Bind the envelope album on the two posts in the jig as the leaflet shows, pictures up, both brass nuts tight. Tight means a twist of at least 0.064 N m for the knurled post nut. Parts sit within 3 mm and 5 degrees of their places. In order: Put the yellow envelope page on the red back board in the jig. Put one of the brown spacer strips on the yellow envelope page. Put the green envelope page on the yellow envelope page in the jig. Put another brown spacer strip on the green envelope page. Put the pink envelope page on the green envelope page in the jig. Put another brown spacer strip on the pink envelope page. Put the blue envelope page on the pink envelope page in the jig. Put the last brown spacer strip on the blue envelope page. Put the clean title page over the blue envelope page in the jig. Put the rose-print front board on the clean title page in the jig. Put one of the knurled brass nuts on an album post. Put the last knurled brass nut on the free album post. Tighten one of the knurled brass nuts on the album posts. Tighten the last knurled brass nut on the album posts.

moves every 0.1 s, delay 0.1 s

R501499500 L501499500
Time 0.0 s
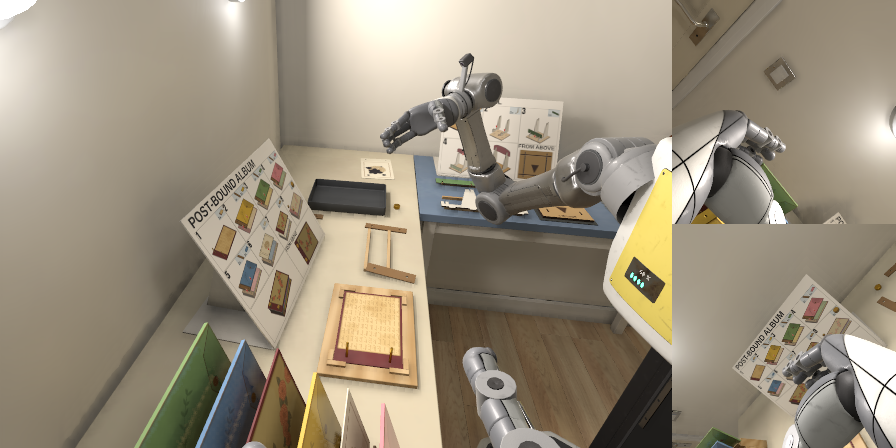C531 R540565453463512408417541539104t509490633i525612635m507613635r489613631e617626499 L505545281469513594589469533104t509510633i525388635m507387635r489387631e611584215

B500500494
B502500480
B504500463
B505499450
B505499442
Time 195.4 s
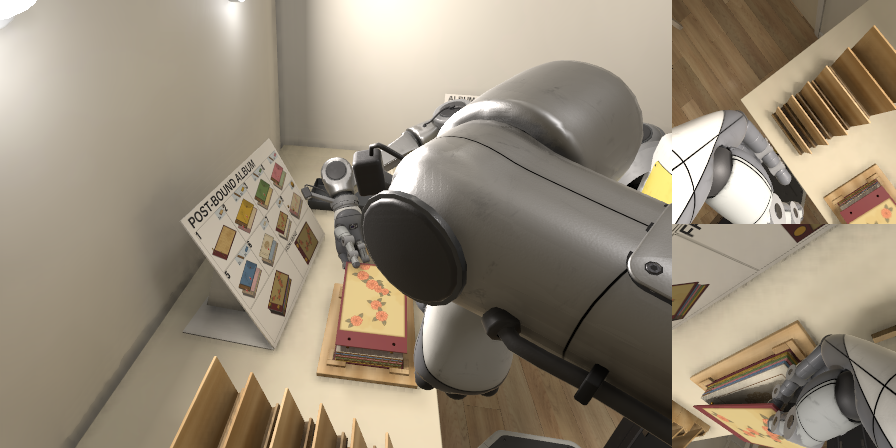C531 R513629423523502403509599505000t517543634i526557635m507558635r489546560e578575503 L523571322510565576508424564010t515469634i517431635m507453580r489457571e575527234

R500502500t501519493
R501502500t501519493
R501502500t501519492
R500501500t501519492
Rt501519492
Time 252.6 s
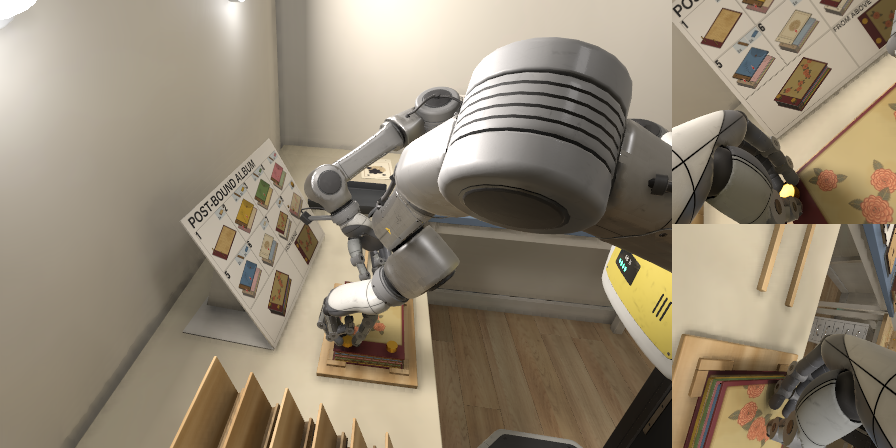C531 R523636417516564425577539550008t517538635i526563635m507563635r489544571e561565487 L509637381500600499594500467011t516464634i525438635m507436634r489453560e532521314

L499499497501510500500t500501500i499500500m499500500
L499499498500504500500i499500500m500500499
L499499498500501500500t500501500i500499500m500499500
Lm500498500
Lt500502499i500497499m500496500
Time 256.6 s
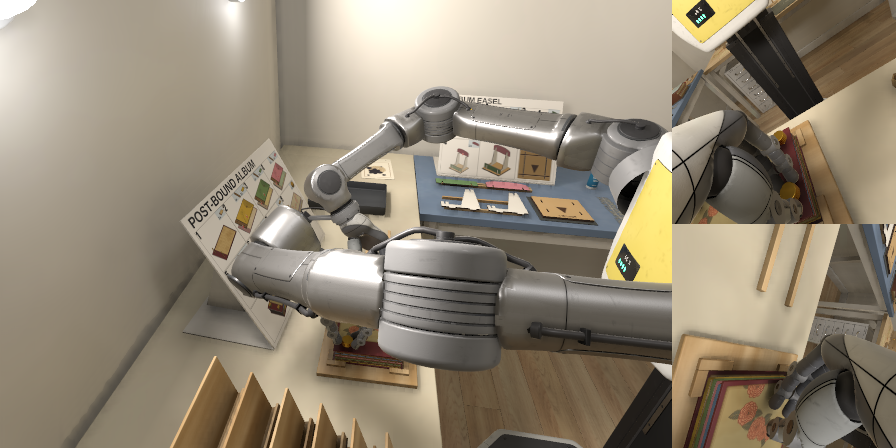C531 R523636418517564425578539550008t517538635i526563636m507563635r489544571e562565487 L508637380500600500400500501015t516466634i526434635m507435635r489456572e523557317

L501499499500544500500t502483494i499508497m500509496
Ri503513502 L501499499500551500500t501484495r500500497
L501499499499552501500t501485495i499507498m499509496r500500497
L500498498499552501500t501485495r500500497
L500498498499553500500t501485495r500500497e508476519
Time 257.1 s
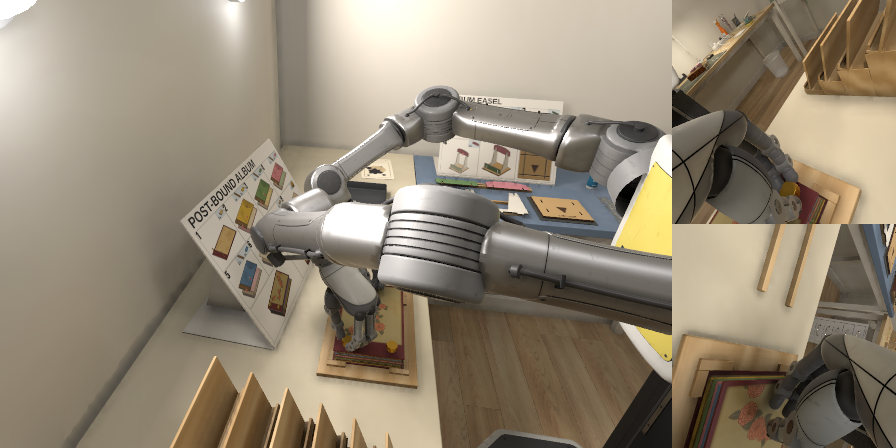C531 R523636418517564425577539550008t517538635i526563635m507563635r489544571e561564487 L508637381500600501432500573010t516463634i526436634m507437635r489456567e526552333

L500498499499553500500t501484495r500499497
L500498499500552501500t501484495r500499497
L500498498500552501500t501484495r500499497
L500498498500552501500t501484495r500499497
L499498499500552500500t501484495i499504499m500507497
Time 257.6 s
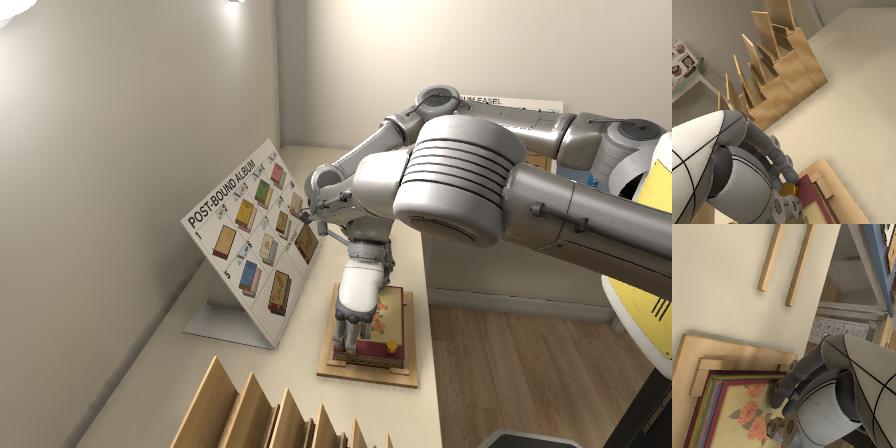C531 R523636417517564425577539550008t517538635i526563635m507563635r489544571e561564487 L508637380500600500526500596010t516464634i525437634m506438635r489455563e529538337

Ri503511503 L499498499500552500500t501483494r500499499
L499498499500553501500t501483494r500499499e503478479
L499498499500552501500t501483494
Ri502511503 L499498499500552500500t500483494
L499498499501552500500t500483494e501488462
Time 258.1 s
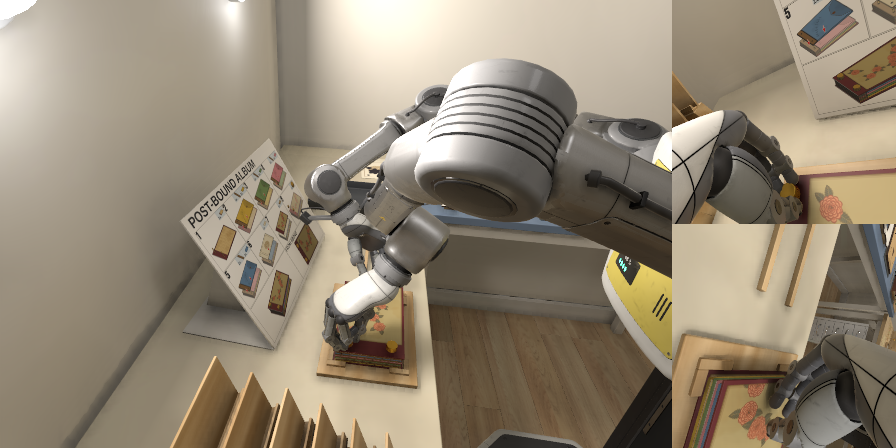C531 R523636417516564425577539550008t517538635i526563635m507563635r489544571e561564486 L508637380500600499596500529010t516464634i525437635m506438635r489454560e531526327

Ri502511503 L499498499501546500500t500483494
Ri503510503 L500498499501536500500t500483494
L499498500501525500500t500491497i500502499m500503498
L499498500501514499500t500501500i500501500m500501500
L499498500501506499500i499500500m500499500
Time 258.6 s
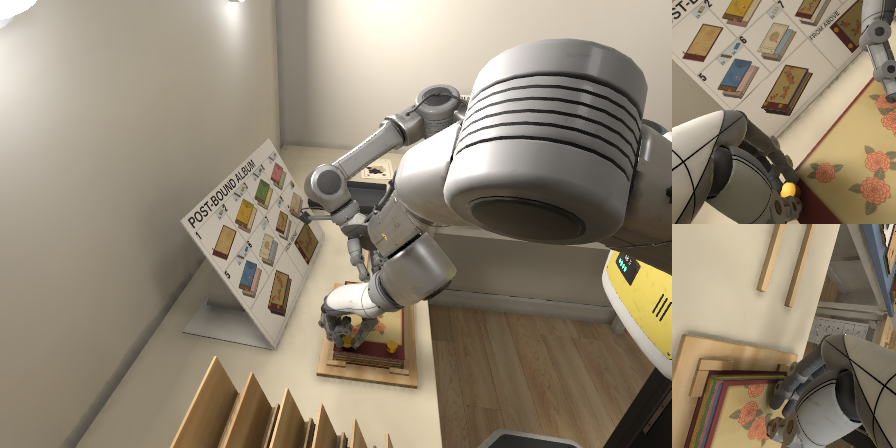C531 R523636418517564425577539550008t517538635i525563636m507563635r489544571e561564487 L509637380499600499590500457010t516464634i525436635m506439635r489454560e532521311

Lt500501500i500499500
Ri503510502 Lm500499500
Lt500501500i500498500m500499500
Lt500503500i500496500m500496500
Li500497500
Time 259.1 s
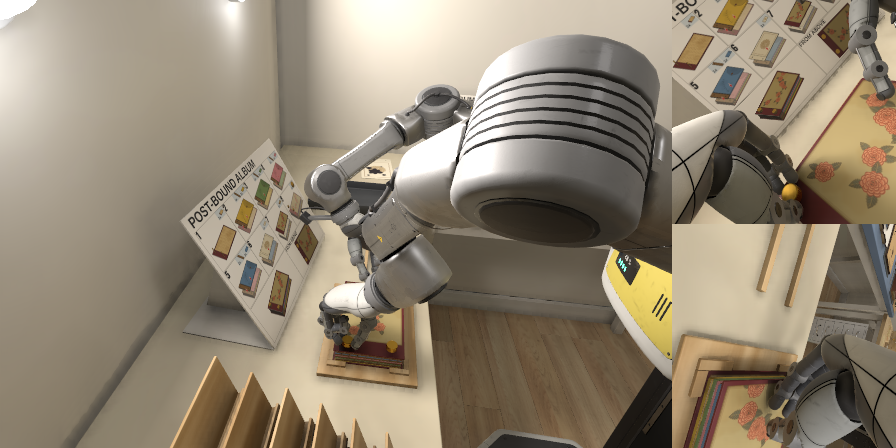C531 R523636418517564425577539550008t517538635i525563636m507563635r489544571e561564487 L508637380500600499586500448015t516467634i525435635m506437635r489454560e532521310

hold
Ri503511502 L501500499500499500500i500499500m500496500r500502505
L501500499500497500500t500499500i500499500m501497500
Ri503510501 L501500499500493500500i500498500r500501506
L501499500500485500500m501499500r500501506
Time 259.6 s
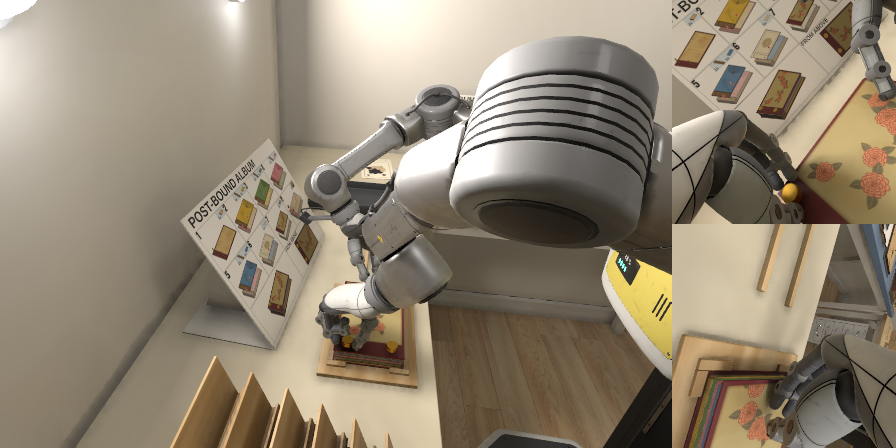C531 R523636418517564425578539550008t517538635i526563636m507563635r489544571e561564487 L508637380500600500587500450022t515470634i525431635m506431635r489455564e532521310

Ri503510502 L501499500500473500500r500501506e498506518
L500500500500459500500
Ri503509503 L500500501500449501500
L501500500499446501500e498515541
L501500500499446500500
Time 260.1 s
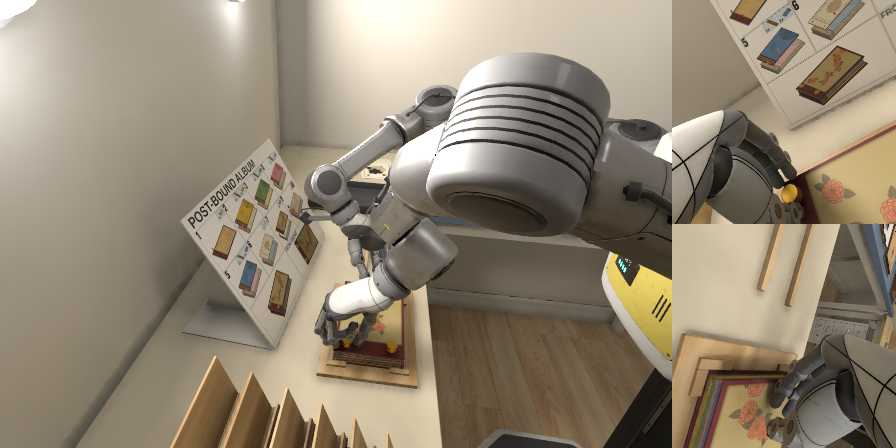C531 R523636417517564425577539550008t517538635i526563635m507563635r489544571e561564487 L508637380500600501600500509023t515469634i525430635m507430635r489457571e531525321

L501500500499445500500
L501500499500445500500
Ri502509503 L501500499500446500500
L501500499500446499500e496528515
L501500500500446499500
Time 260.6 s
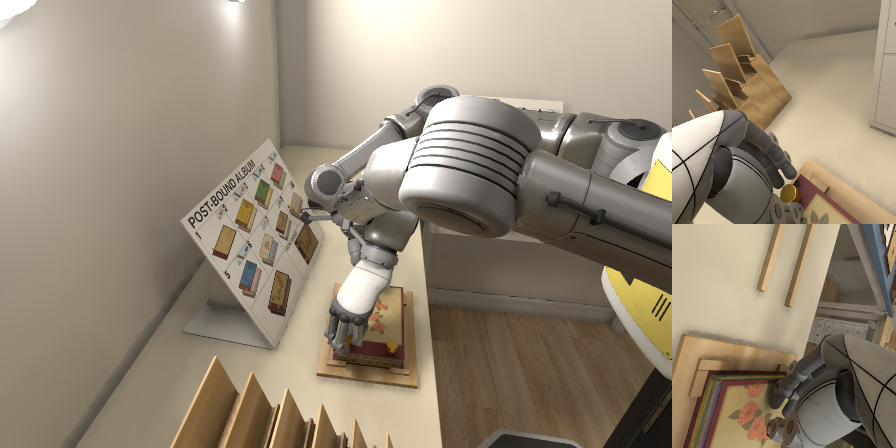C531 R523636418517564425577539550008t517538635i526563635m507563635r489544571e561564487 L508637380499600500543500590023t515469634i525430635m507430635r489457571e530536335

L500500499500446500500
L500500499500445500500
Ri503510502 L500500499501445499500
L500500498501446500500
L500500497501446500500t501497500i500501500m500503500
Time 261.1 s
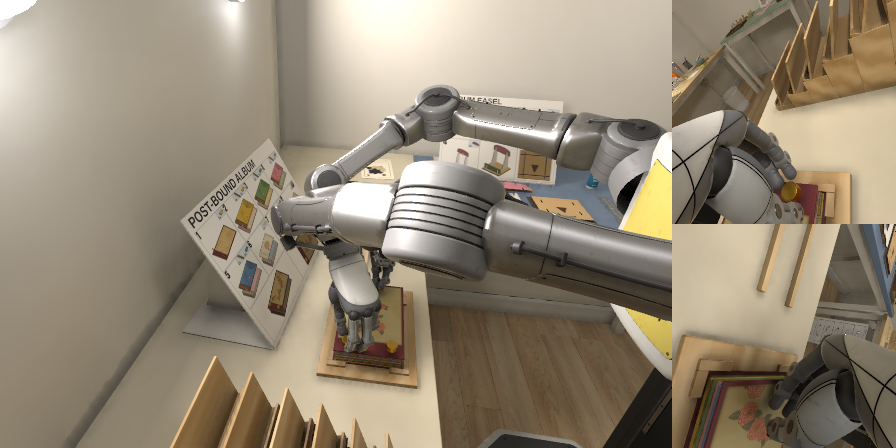C531 R523636418517564425577539550008t517538635i525562636m507563635r489544571e561564487 L508636381500600500444500583023t515469634i525430635m507430635r489457571e526551335

L500500498501445500500t501495500i500503500m500505500e493515471
L499500499501450500500t501495500
L500500499501460499500t501496500i500503500m500505500
L500500498501474499500t500501500i500503501m500505500
L500500498501491500500i500503501m499500500
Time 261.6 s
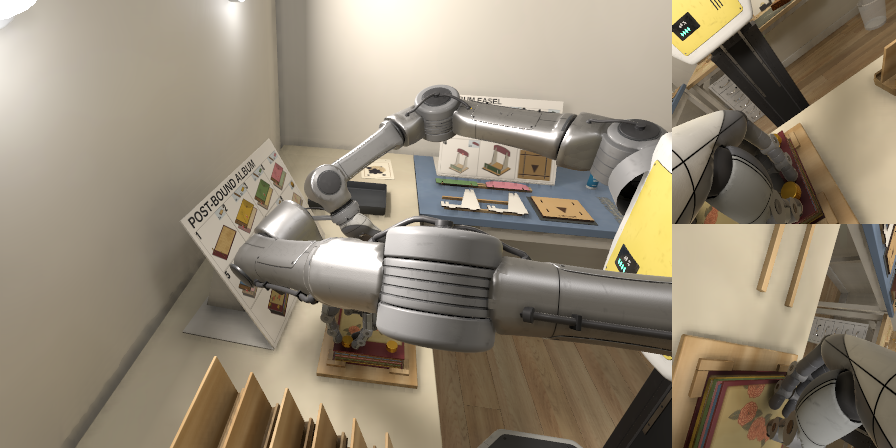C531 R523636418517564425578539550008t517538635i526563635m507563635r489544571e561564487 L508637381499600499401500511015t516465634i525433635m507434635r489457571e524557319

L500500499501506500500i500504500m500499499
L500500499501519500500i500506500
L500500500501530500500t500497499i500502499m500502499
L500499500500542501500t501490498i499505498m500505499r500500499
L501499500500550501500t501485495i498508496m499508497r500500497
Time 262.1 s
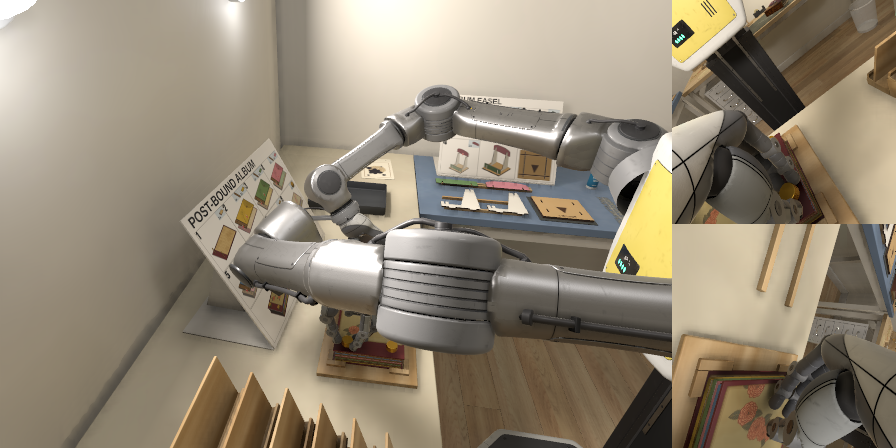C531 R523636418517564425577539550008t517538635i526563635m507563635r489544571e561564487 L508637380500600500402500522014t516466634i526436636m507434635r489457571e524557322

L501499500499553501500t501483495i498509497m499509497
L501499499499553501500t501484495r500500497e507482528
L501498499499554500500t501484495m500508497r500500497
L501498499499554500500t501484495r500500497
L501499499499553501500t501484495r500500497
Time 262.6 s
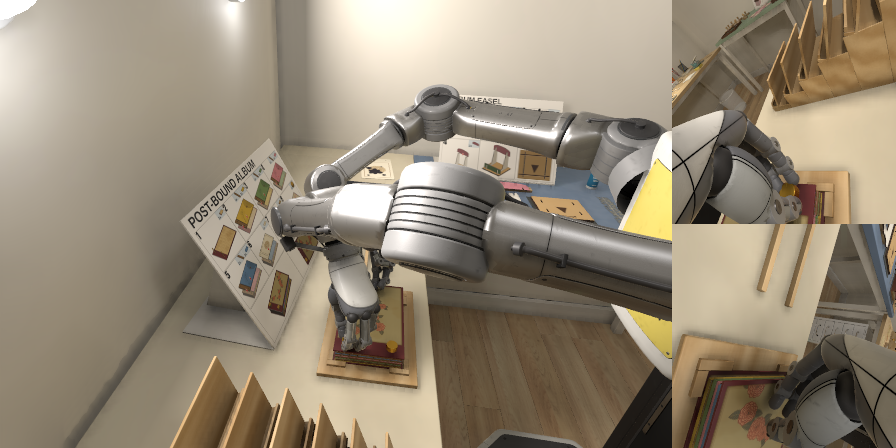C531 R523636418517564425577539550008t517538635i526563635m507563635r489544571e561564487 L508637380500600501455499589010t516463634i526438635m506437635r489457567e527548336

L500498499500553501500t501484495r500499497e506473501
L500498499500553500500t501484495r500499497
L500498499500553500500t500484495r500499497
Ri502510502 L500498498500553501500t500484494r500499498
L500499498500553501500t500483494
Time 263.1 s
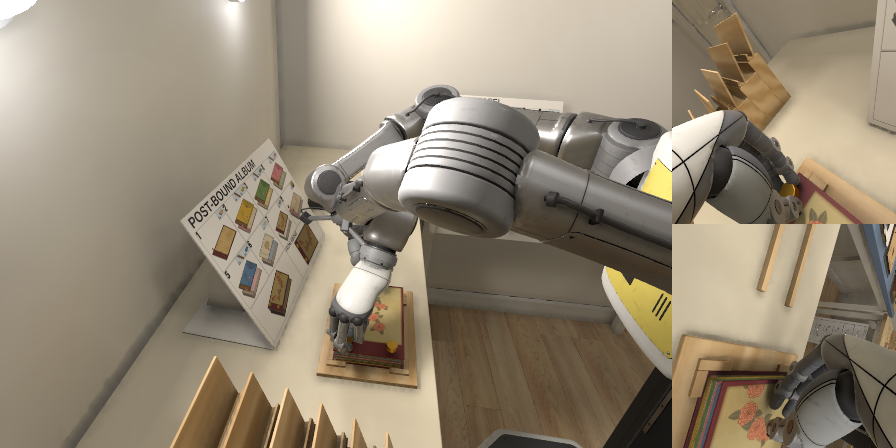C531 R523636418517564425577539550008t517538635i526562635m507563635r489544571e561564487 L508637381501600500560499580010t516464634i525438635m506437635r489455562e530534334

L500498499500552501500t500483495i499506498r500498499e503480474
L500498499500552500500t500483495
L500498499500552500500t500483494m500506497
L500498498501547500500t500483494e501491464
L500498498501538500500t500483494
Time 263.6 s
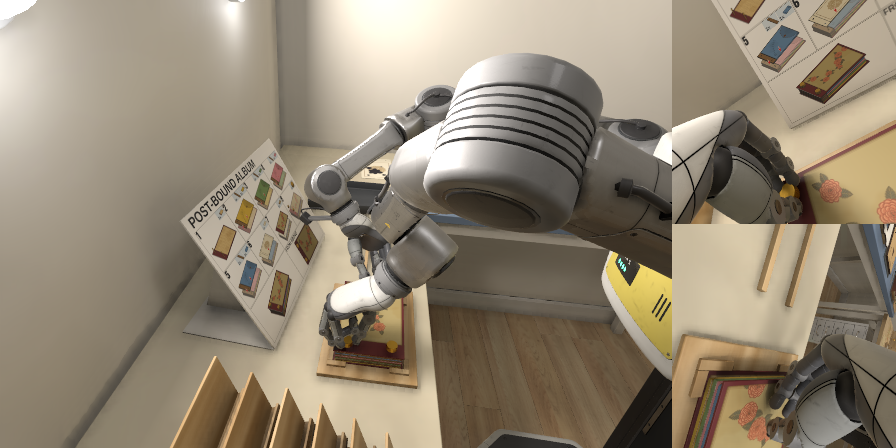C531 R523636418517564425577539550008t517538635i525563635m507563635r489544571e561564487 L508637381500600499600500501010t516464634i526439635m506437635r489453560e531524318

Ri503510503 L499498498501526500500t500490497i499503499m500504498
L499498499501515500500t500499500i500501500m500501500
L499498499501507500500t500501500i500500499m499500500
Ri503510502 Lt500501500i500500499m500499500
Lt500501500i500499500
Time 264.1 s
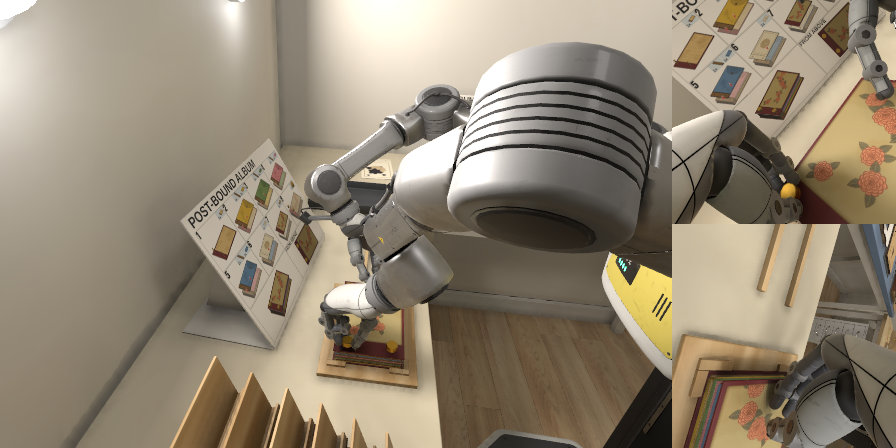C531 R523636418517564425577539550008t517538635i526563636m507563635r489544571e561564487 L508637380500600499586500449012t516465634i526437636m506436635r489453560e532521309

Lm500498500
Lt499504500i499496500m500496500
L500500499500500500500i499494500m500495500r500502505
hold
Lt500500499i500497500r500501506
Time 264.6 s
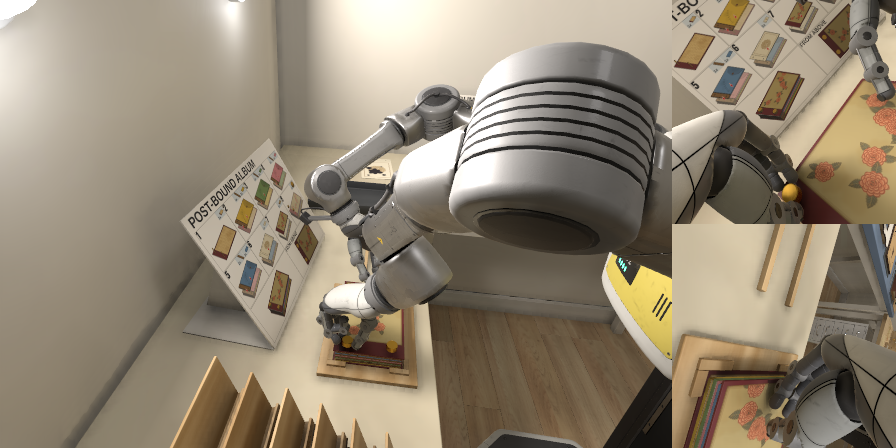C531 R523636418517564425577539550008t517538635i526563635m507563635r489544571e561564487 L508637380500600500586500448020t515470634i525433635m506432635r489454561e532521309

L501500500500498500500t500499500r500501506
Ri502509503 L501500500500493500500m501499500r500501505
L501499500500486500500t500499500r500501504
L501499499500476500500
L501500500500462500500e497509528
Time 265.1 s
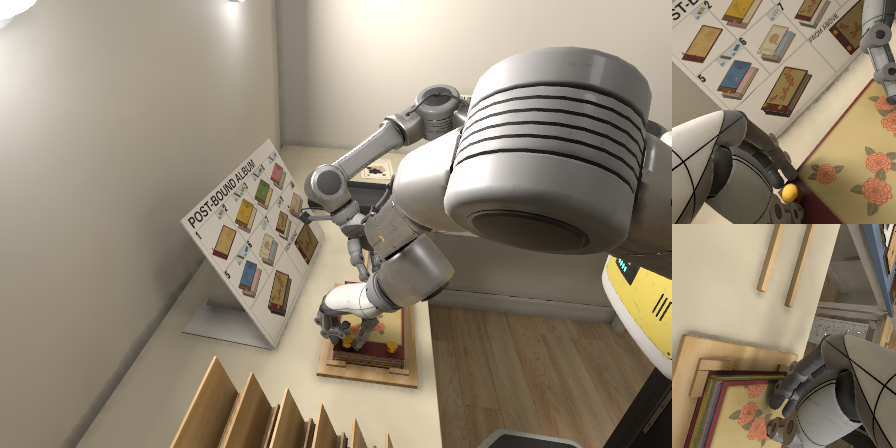C531 R523636418517564425577539550008t517538635i526563635m507563635r489544571e561564487 L508637380500600500589500455023t515470634i525430635m507430635r489456570e532522310

L500500500500451500500
L501500500499446500500e498514541
Ri503510502 L501500499499445500500
L501500500499445500500
L501500500499445500500
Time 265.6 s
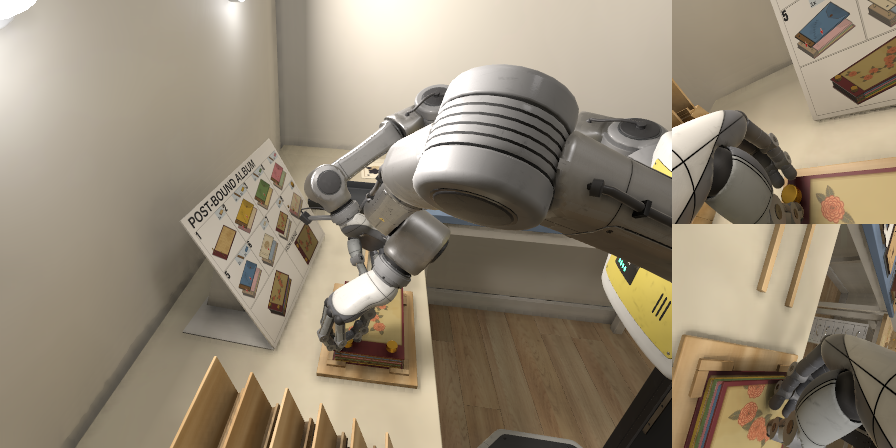C531 R523636418517564425577539550008t517538635i525562636m507563635r489544571e561564487 L508637380500600501590500545023t515469634i525430635m507430635r489456571e530528327

L501501500499446500500
L501500500500446500500
L500500499500445500500
L500500498500445500500e495530505
L500501499500446500500
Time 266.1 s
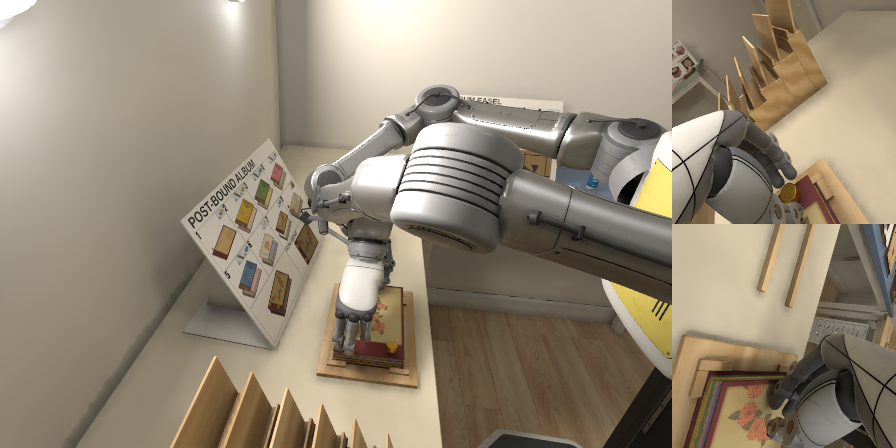C531 R523636418517564425577539550008t517538635i526562635m507563635r489544571e561564487 L508637381499600500517500598023t515469634i525430635m507430635r489456571e528542336

L500501499501446500500
L500500498501445500500
L500500498501445499500t500498500i500502500m500502500e493522478
Ri503511503 L500500498501446500500t501496500i500504500m500505500
L500500498501449500500i500504500
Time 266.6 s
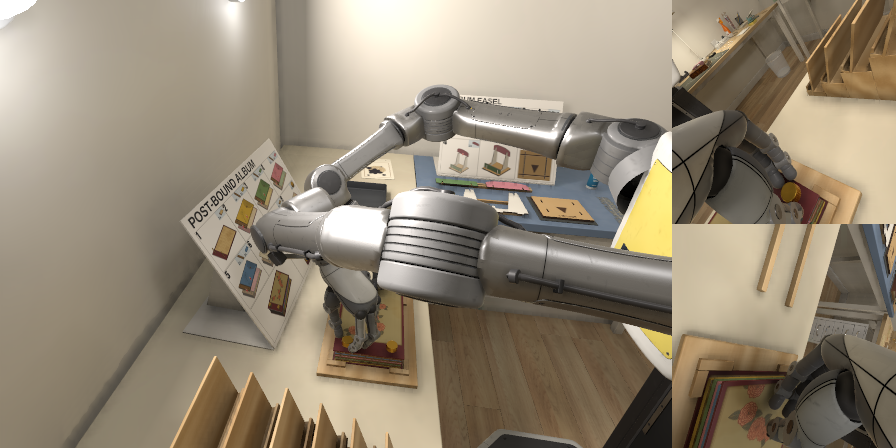C531 R523636418517564425577539550008t517538635i526563635m507563635r489544571e561564487 L508637381500600499418500557022t515469634i525430635m507430635r489456571e525555330

L500500498502458500500t501496500i500505500m500505500
L500500498501470500500t500501500i500505500m500505500
L500500499501487499500i500505500m500501500
L500500500501504499500t500495499i500501499m499503498
Ri502510502 L500500500501517500500t501488497i499503498m499506497r500500497
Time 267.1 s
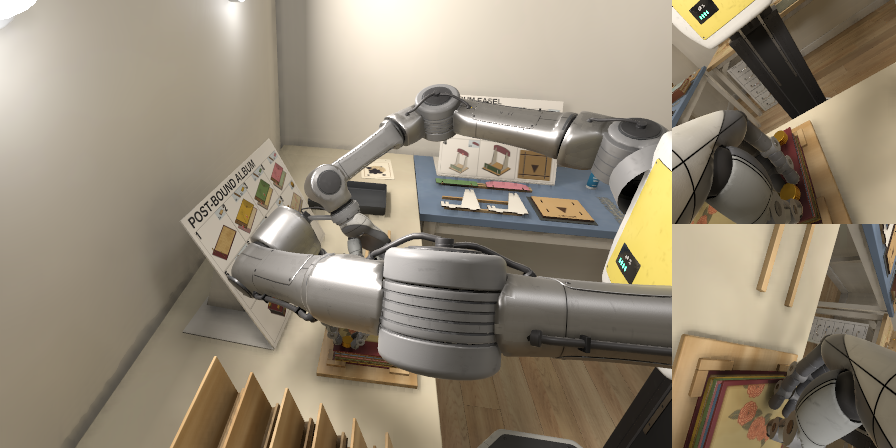C531 R523636418516564425577539550008t517538635i526563636m507563635r489544571e561564487 L508637380500600499400500496015t516467634i526437636m507435636r489456571e523558316

L500500500501528501500t502482495i498507497m499509496
L500500500500540501500t501484495r500500497
L501500500500549500500t501485495i499508497m500509496r500500497e506491539
L501499500499553500500t501485495r500500497
L501499500499554501500t501485495r500500497
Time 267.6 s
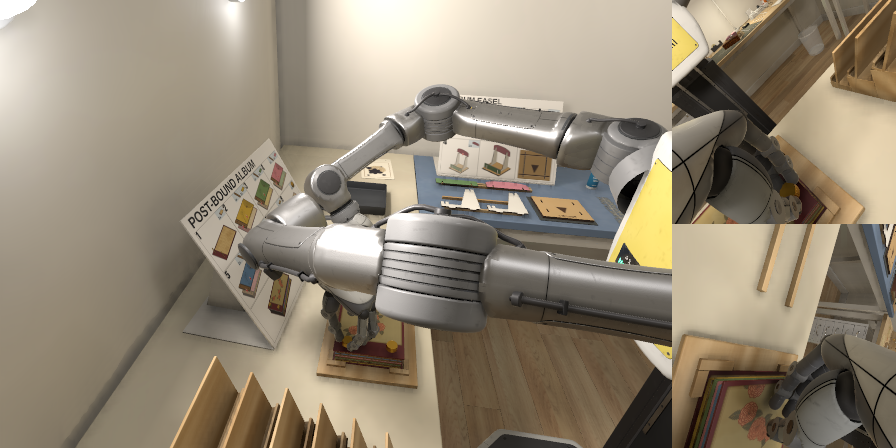C531 R523636418517564425577539550008t517538635i525562635m507563635r489544571e561564487 L508637380500600501415500553011t516463634i525437635m507435635r489456568e525556328

Ri503511502 L501499499499554501500t501485495r500499497
L500499499499554501500t501485495r500499497
L500499499499554500500t501485495r500499497
L500499499500553500500t500485495r500499497e506473502
L500499499500553501500t500485495i498506498
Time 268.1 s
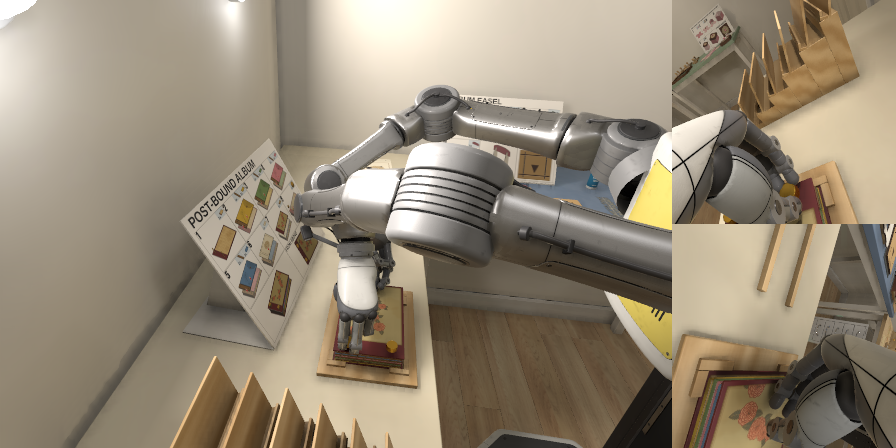C531 R523636418517564425577539550008t517538635i526563635m507563635r489544571e561564487 L508637380500600500500500600011t516464634i526437635m507435635r489455563e528544336

L500499499500553501500t500484495r500499499
L500499499500552500500t500484495m499508497
Ri503510503 L500499498500552500500t500484495
L500499498500552501500t500484494
L500499498500552501500t500483494
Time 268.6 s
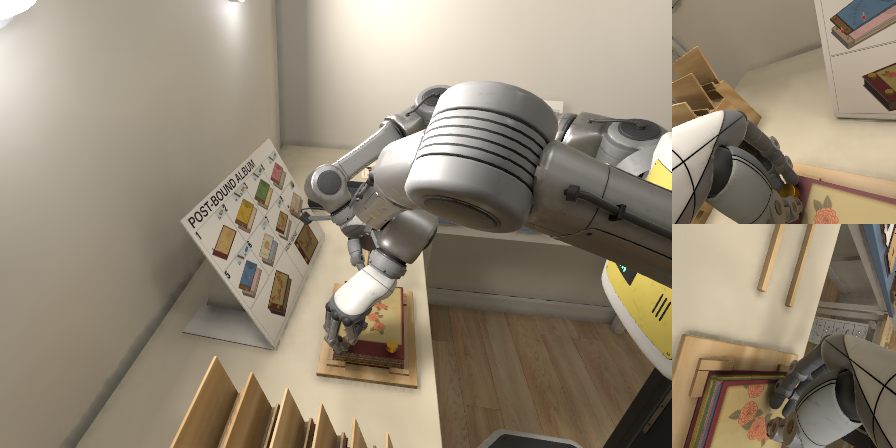C531 R523636418517564425577539550008t517538635i526563635m507563635r489544571e561564487 L508637381501600500585499552011t516464634i525438634m507436635r489454561e530530329

L500499498500552500500t500483494e502486465
L500499498500549500500t500483494
L500499498501539500500t500483494
L499499498501528500500t500489497i500504499m500505498
L499499498501517500500t500498500i500501500m500501500
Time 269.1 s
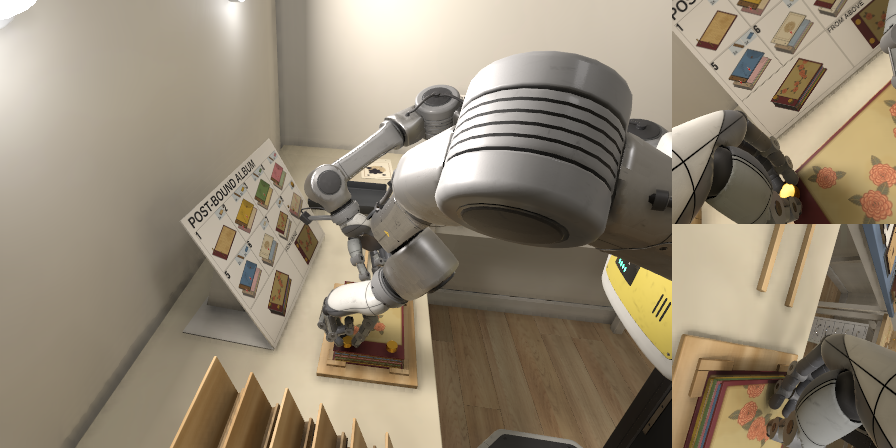C531 R523636418517564425577539550008t517538635i526563635m507563635r489544571e561564487 L509637381500600499593500464011t516464634i525437635m506436635r489454561e531523312

L499499499501508500500t500501500i499500500m500499500
Ri502510503 Li499499500
Lt500500499m500499499
Lt500500499i500499500
Lt500502500i500497500m500497500
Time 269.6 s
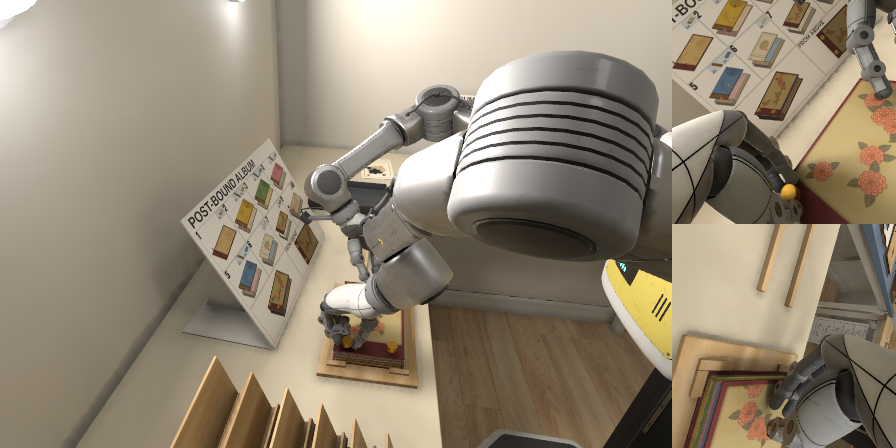C531 R523636418517564425577539550008t517538635i525562636m507563635r489544571e561564487 L508637380500600500585500448015t516467634i525436635m507435635r489454561e532522308

Lt500502500i500496499
Ri503511502 L500499499500498500500t500502500i500498499
L500499499500493500500t500501500
L501500500500486500500i501499501m500498500r500501504
L501500500500476500500i501498501r500501506e497505517
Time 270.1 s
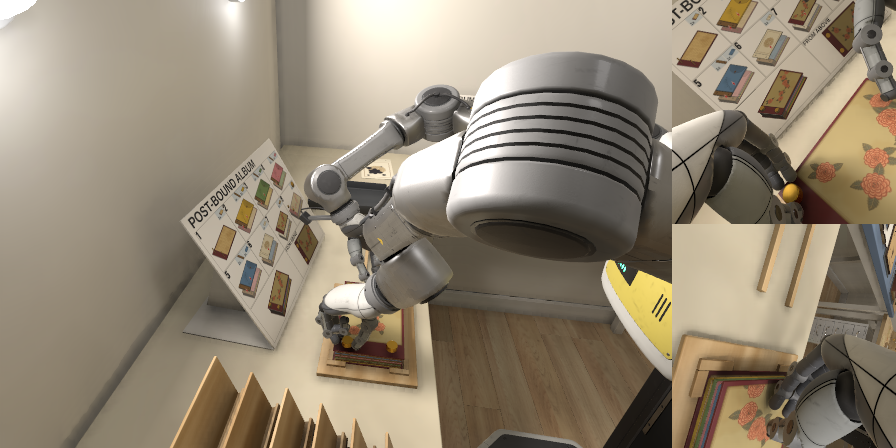C531 R523636418517564425577539550008t517538635i526563636m507563635r489544571e561564487 L508637380500600500588500453021t515469634i525433634m507432635r489454561e532523308

L501500500500461500500r500501506
L501500500500451500500r500501506e497511538
L501500500500446500500i500499500r500501505
L501499501499445500500
L501500500499445500500
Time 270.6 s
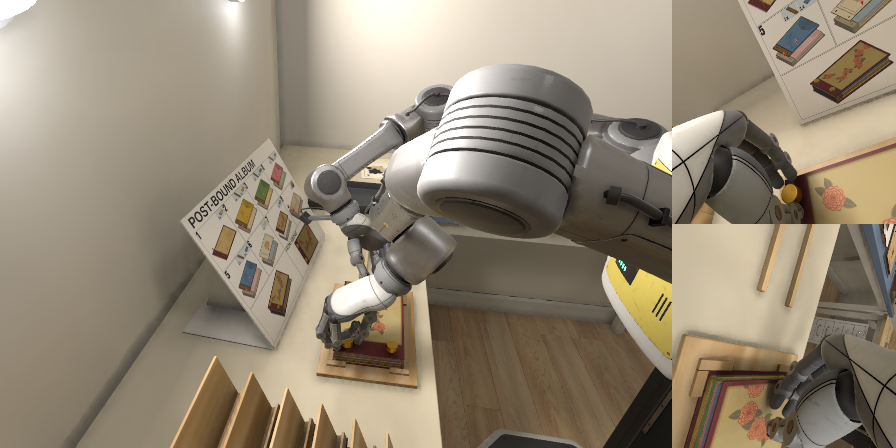C531 R523636418517564425577539550008t517538635i526563635m507563635r489544571e561564487 L508637380500600501599500515023t515469634i526431635m507430635r489456569e530527323

L501500499499446500500
Ri503510502 L501500500499446500500e498525522
L501500500500445500500
L500500499500445500500
L500500498500446499500
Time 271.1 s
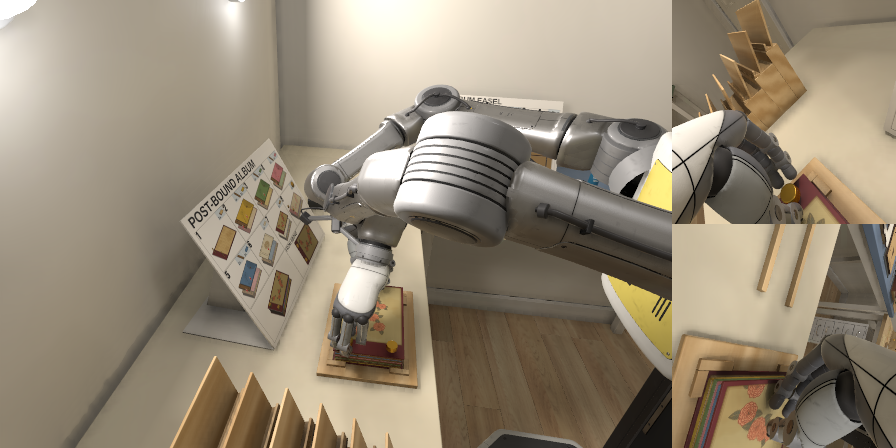C531 R523636418517564425577539550008t517538635i526563635m507563635r489544571e561564487 L508637380499600500527500596023t515469634i525430635m507430635r489456571e529539336

L500500499500446499500
L500500500501446500500
Ri502510503 L500501499501445500500
L500501498501445500500t500499500i500501500m500502500e494520477
L500500498501445500500t501496500i500504500m500505500
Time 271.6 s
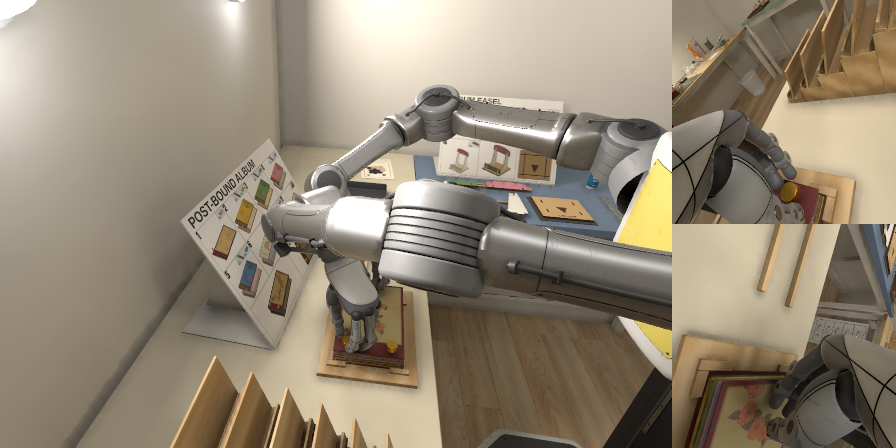C531 R523636418517564425577539550008t517538635i526563635m507563635r489544571e561564487 L508637381500600500431500573023t515469634i525430635m507430635r489456571e526554332

L500499499501448500500
L500499499501458499500i500504500m500505500
L500500498501471499500t500497500i500502500m500505500
L500500499501488500500i500499500m500505500
L501500499501503500500t500501500i500501500m500502499
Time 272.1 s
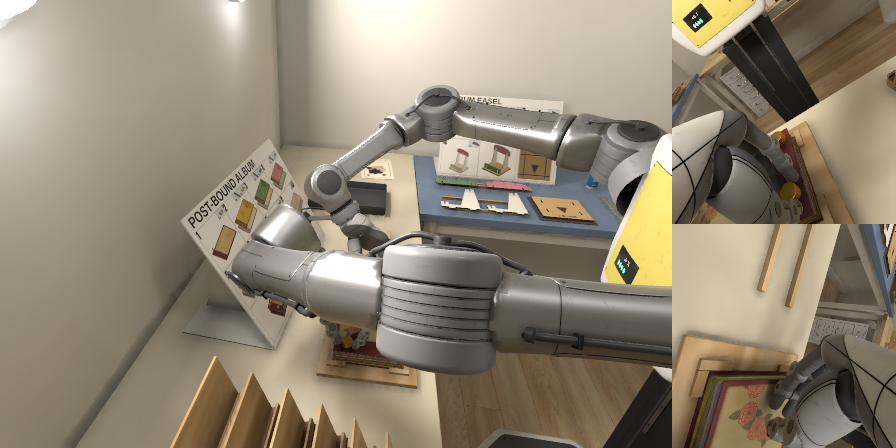C531 R523636418517564425577539550008t517538635i525563636m507563635r489544571e561564487 L508637380500600499400500502015t516466634i526434635m507435636r489456571e523559316

L500500499501516500500t500494498i499504499m500504497r500500499
Ri503511502 L500500499501528500500t501489496i499506498m500506496r500500497
L500500499500540500500t501492498i499504499m500505498
L501499500499549501500t500492498i499504499m500505498r500500497
L501498500499552501500t500490498i499505499m500506498r500500497e507484535
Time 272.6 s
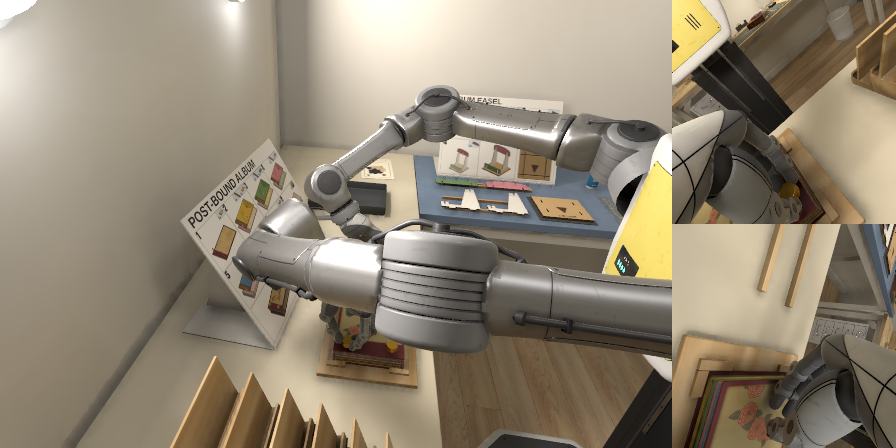C531 R523636418517564425577539550008t517538635i526563635m507563635r489544571e561564487 L508637380501600501407500536011t516464633i525436635m507436635r489456569e524558324

L501499499499553501500t500488497i499506498m500507497r500500497
Ri503510503 L500499499500553501500t501486496i499507498m499508497r500500497
L500499499499553500500t501486495r500499497
L500499499499552500500t501486495i499506498r500499497
L500499499500552501500t500486495r500499497
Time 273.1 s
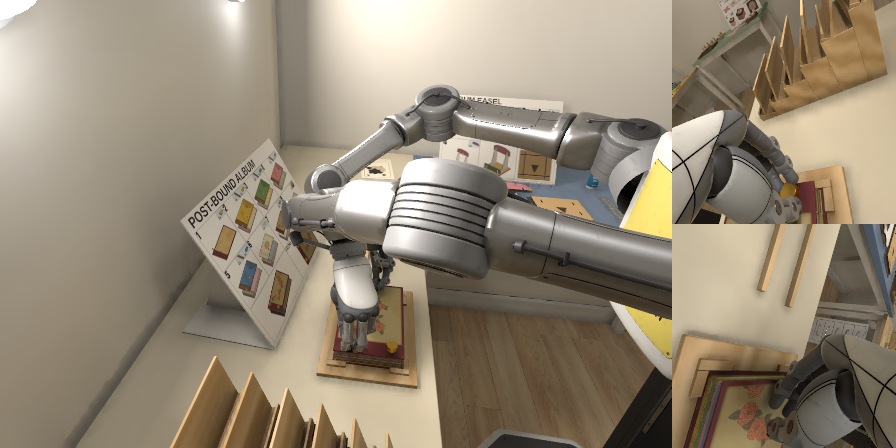C531 R523636418517564425577539550008t517538635i526563635m507563635r489544571e561564487 L508637380500600501471499596011t516464634i525437635m506437635r489456564e527547336

L500498498500553501500t500486496e505473495
L500498499500552500500t500486495r499499498
L500498499500552500500t500486495
L500499499500552501500t500486495r500499499
L500499499500552501500t500485495i499504498e502481475
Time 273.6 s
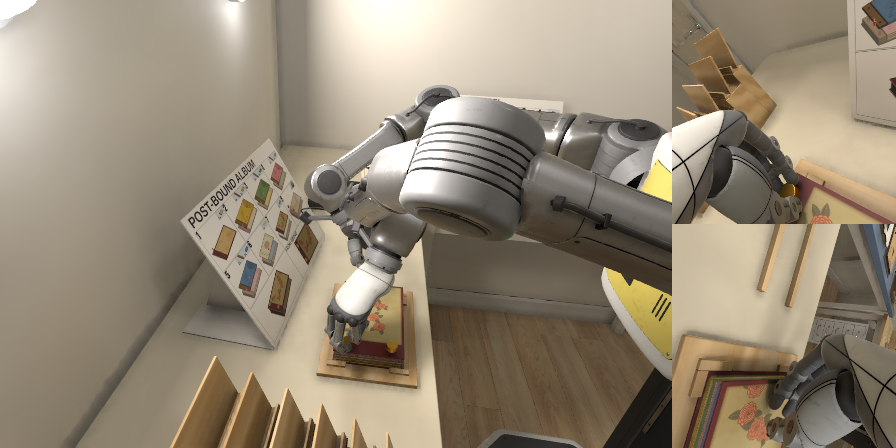C531 R523636418517564425577539550008t517538635i526562635m507563635r489544571e561564487 L508637380501600500573499568010t516464634i525437635m506438635r489454560e530533331

L500498499500552500500t500485495m501506497
Ri502511502 L500498499500552500500t500485495
L499498499501549500500t500485495e502491462
L499498499501539500500t500485495
L500498499501528500500t500490497i500503499m500504498
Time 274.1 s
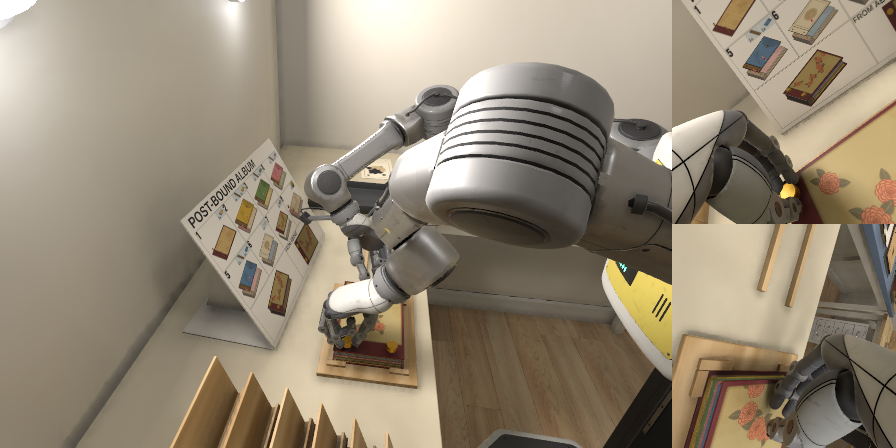C531 R523636418517564425577539550008t517538635i526563635m507563635r489544571e561564487 L508637380500600499597500476011t516464633i525437634m507438635r489454560e531524314

L499498499501517500500t500498500i500501500m500501500
L499499499501508500500t500501500i500499500m500499500
hold
Ri503510503 Lt500500499i500499500m500499500
Lt500500499i500499500m500499500
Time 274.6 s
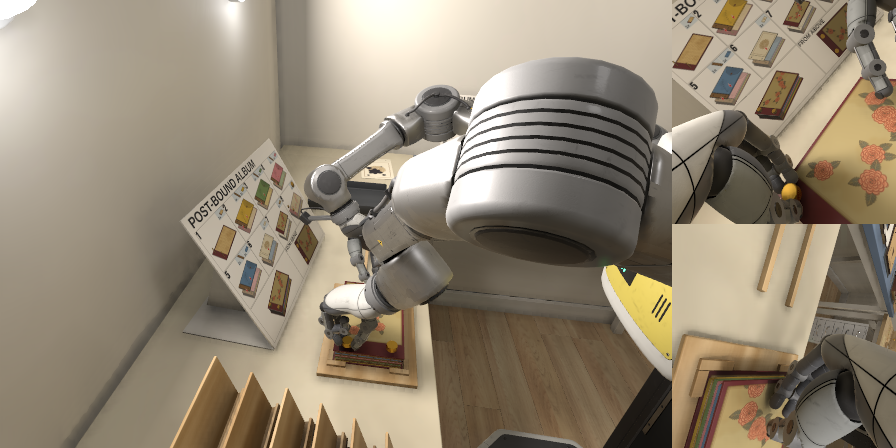C531 R523636418516564425577539550008t517538635i525563635m507563635r489544571e561564487 L508637380499600499585500448014t516467634i525435635m507436635r489454560e532523307

Lt500502500i500497500m500497500
hold
Li500499500
L501499500500499500500m500498500r500501502
L501499500500497500500i500499500m500496500r500501505
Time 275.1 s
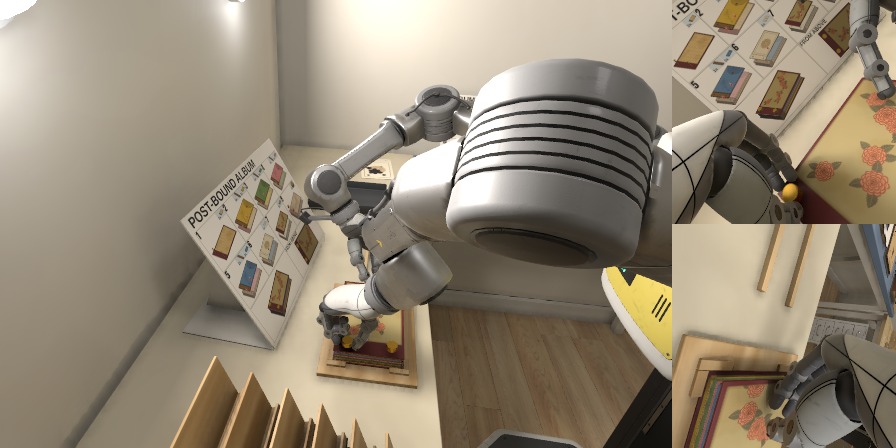C531 R523636418517564425577539550008t517538635i526563636m507563635r489544571e561564487 L508637380500600500586500449019t515468634i525433635m507433635r489454560e532523307

L501499499500490500500i500498501m500497500r500502508
L501500499500482500500r500502507
L500500500500469500500i500498501r500501505e497506523
L500500500500455500500r500501503
L501499500500447500500r500500502
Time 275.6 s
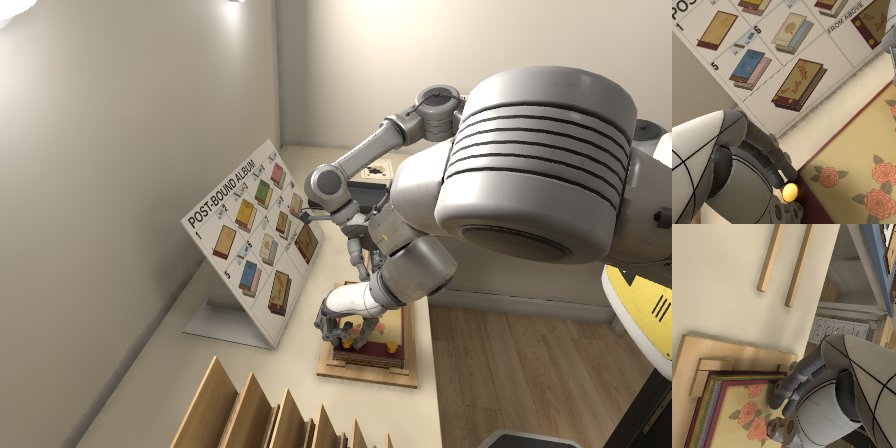C531 R523636418517564425577539550008t517538635i526563636m507563635r489544571e561564487 L508637380500600500597500476022t515469634i525431636m507430635r489456569e531525312

L501500500500445500500e498516541
L501500500499445500500r500500501
L501500500499446500500
L501500500499446500500
L501500499499446500500
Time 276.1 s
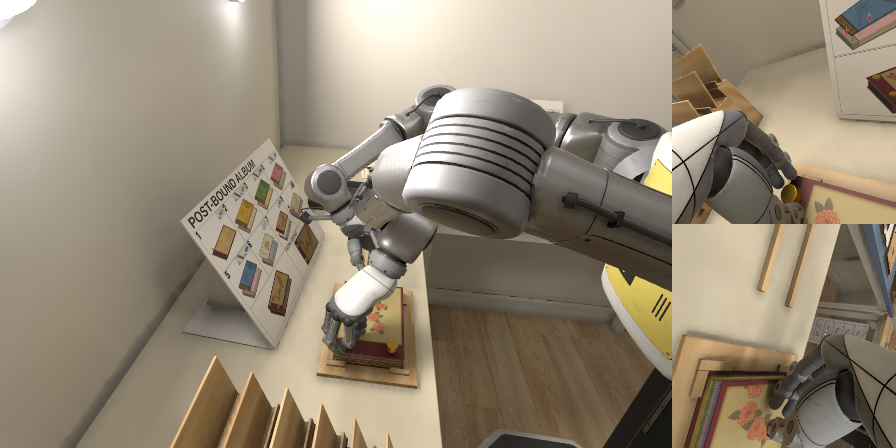C531 R523636418517564425577539550008t517538635i526562636m507563635r489544571e561564487 L508637380500600501571500570022t515469634i525430636m507430635r489457571e529533331

L501500499500446499500
L500501500500445499500
Ri502511502 L500500499500445500500
L501500499500446500500
L500500499501446500500e495524488
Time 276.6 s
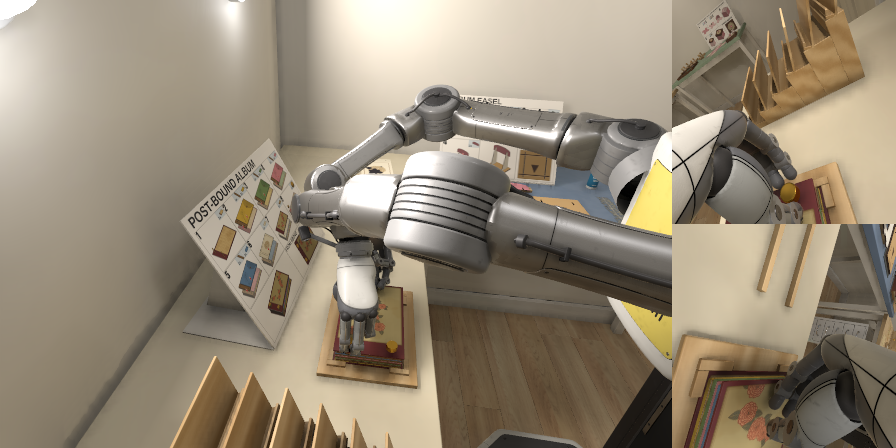C531 R523636418517564425577539550008t517538635i526562635m507563635r489544571e561564487 L508637380500600500476500597022t515469634i525430636m507430635r489457571e527548336

L500501499501445500500t500501501i500502500m500501500
L500500498501445500500t500497501i500505500m500504500
L500500498501446500500t501496501i500506500m500505500
L500500498501453499500t501494500i500506500m500505500
Ri503510503 L500499499501463499500t501494500i500502500m500505500
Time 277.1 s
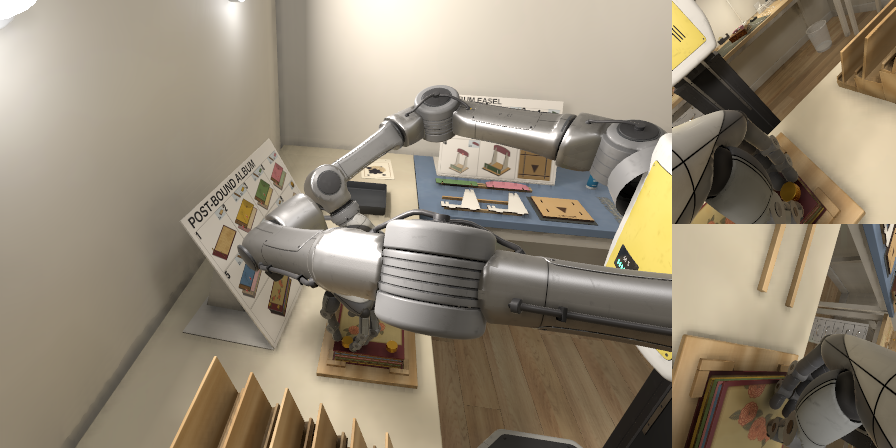C531 R523636418517564425577539550008t517538635i525563635m507563635r489544571e561564487 L508637380499600499405500530017t516467635i525434636m507433635r489457571e524558323

L500499499501479500500t500497499i500502499m500501499
L500500499501496500500t501491497i499505498m499504498r500500499
L500500499501511500500t501485495i499508497m499508496r500500497
L500499500501521500500t502483494i499509497m499509496
L501499500500534500500t501488497i499507498m500507497r500500497e503496531
